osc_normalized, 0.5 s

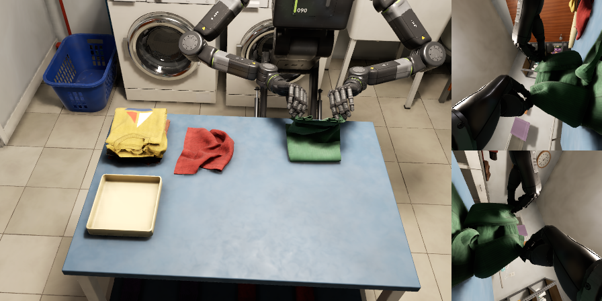R 519 -81 131, 95 0 -30, 21 74 64, 0, tips 16 48 124, 19 60 125, 3 49 126, -12 48 121, -27 49 110. L 519 67 131, 95 0 -30, -20 74 -64, 0, tips 17 -46 124, 23 -60 127, 3 -46 124, -13 -47 122, -28 -49 109. Base. Camera 1538 -280 1034, -69 -2 -73, -4 100 2

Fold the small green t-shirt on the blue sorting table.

[-0.092, -0.005, -0.154, -0.088, -0.291, 0.010, 1.00, 0.000, 0.000, 0.000, 0.000, 0.000, 0.000, 0.000, 0.000, 0.000, 0.000, 0.000, 0.000, 0.000, 0.000, 0.000, -0.094, 0.002, -0.152, 0.082, -0.298, -0.018, 1.00, 0.000, 0.000, 0.000, 0.000, 0.000, 0.000, 0.000, 0.000, 0.000, 0.000, 0.000, 0.000, 0.000, 0.000, 0.000, 0.000, 0.000, 0.000]
